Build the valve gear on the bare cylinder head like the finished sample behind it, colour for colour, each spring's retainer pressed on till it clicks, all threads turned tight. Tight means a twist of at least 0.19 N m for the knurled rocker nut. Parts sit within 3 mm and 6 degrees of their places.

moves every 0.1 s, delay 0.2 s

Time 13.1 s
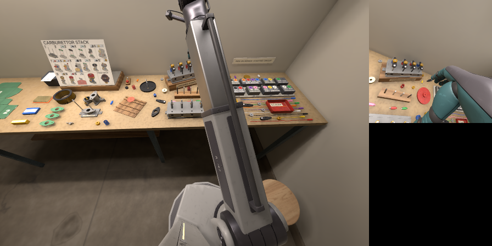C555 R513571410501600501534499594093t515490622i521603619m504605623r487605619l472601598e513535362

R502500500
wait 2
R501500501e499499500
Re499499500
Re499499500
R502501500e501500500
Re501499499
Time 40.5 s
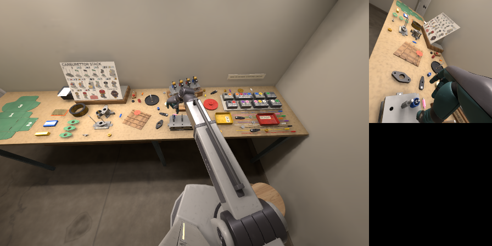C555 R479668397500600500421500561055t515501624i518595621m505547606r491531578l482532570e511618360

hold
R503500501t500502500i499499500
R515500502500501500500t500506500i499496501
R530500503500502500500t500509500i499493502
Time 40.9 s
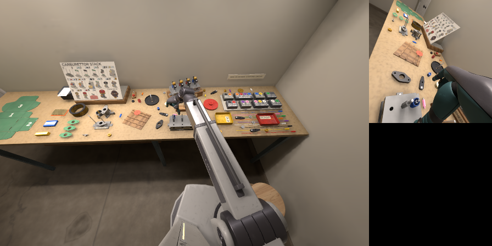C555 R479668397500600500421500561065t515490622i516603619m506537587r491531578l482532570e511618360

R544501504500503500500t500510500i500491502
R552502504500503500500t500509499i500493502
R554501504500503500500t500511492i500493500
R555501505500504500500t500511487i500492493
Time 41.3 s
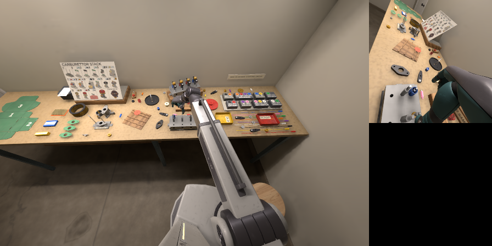C555 R491668399500600500422500563052t515499622i515596621m506536587r491531578l482532570e521618360

R555502505500504500500t500509487i500490487
R555502505500504499500i501490485
R555501505499504499500t501506496i501497493
R556501505499504500500i501497495
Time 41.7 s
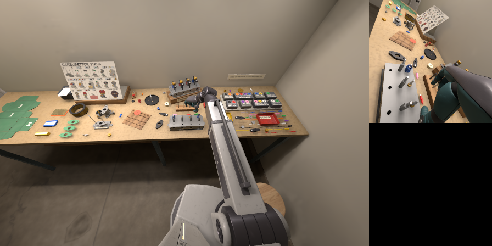C555 R515669400499600500426499567032t515513610i515585615m506536587r491531578l482532570e540619360

R556502505500504500500i500497500
R555502505500503499500t501510498i502489496m500499497r500499497l501499498
R555501505500503499500t500501500i500499499m501500500r499500500l501500501
R555501505500504499500t501505499i501495498m500500499r500500499l501500500
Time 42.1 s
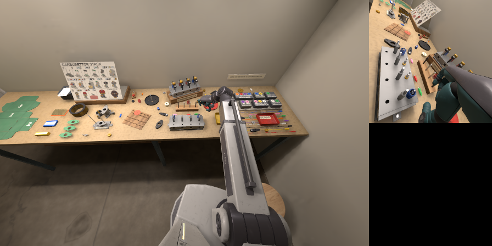C555 R539670403499600500430500572024t516518606i516579606m506536587r491531578l482532570e560620361

R555502504500504500500t500496500i499504500m500501502r500500501l500501502
R555502505500504500500
R555502505500504499500m500500501
R554502505500504499500
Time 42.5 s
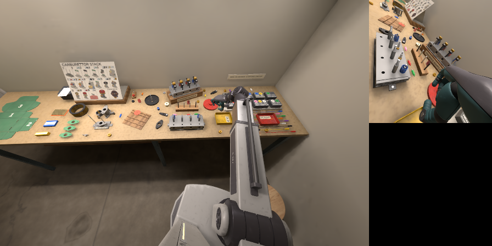C555 R563671405499600500434500575017t517523605i517574605m506536586r491531578l482532570e579621362

R556502505500504499500
R556502504500503500500
R555502504500503500500
R555502505500504499500
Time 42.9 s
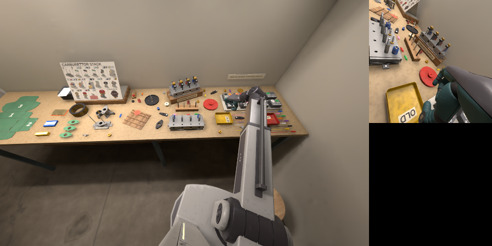C555 R587672407500600500439500579022t516520606i516577605m506536587r491531578l481532571e598621364

R553503505500504499500
R554506505500504499500
R553511504500504500500
R551517504500504500500
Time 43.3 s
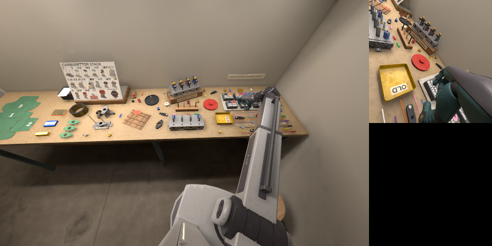C555 R611673409500600500443500582022t516520606i516577605m506536587r491531578l481532571e618622366

R546526504500504499500
R539534503500504499500
R529542502500504499500
R519545502500503499500
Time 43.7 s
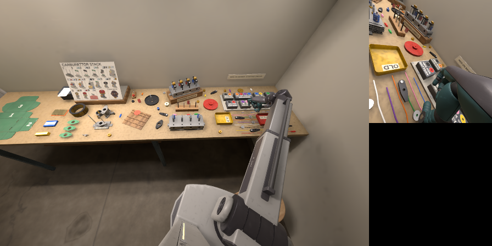C555 R633680411499600500448500585022t516520606i516577605m506536587r491531578l481532571e637629369

R508539501500502500500
R502528500
R500515500
hold
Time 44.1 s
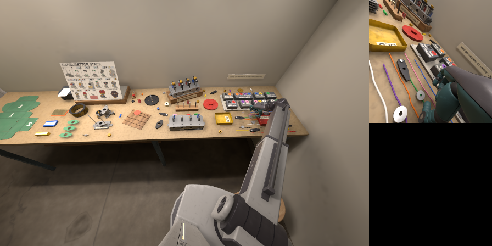C555 R642697411499600499451500587022t516520606i516577605m506536587r491531578l481532571e645645369

hold
R500500500
hold
hold
hold
